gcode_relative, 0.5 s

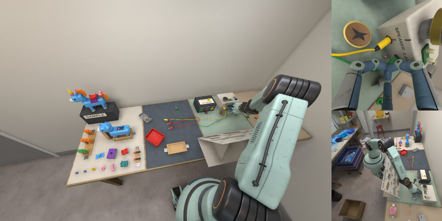R 517 -445 33, 57 -15 -81, 39 -81 43, 1, tips 0 -7 134, 6 4 129, -8 8 134. Base. Camera 43 196 748, 61 -11 -78, -18 -98 0

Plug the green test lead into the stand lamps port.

G91 G1 X12.6 Y0.3 Z-0.1 A0.0 B0.0 C0.0 S0.0
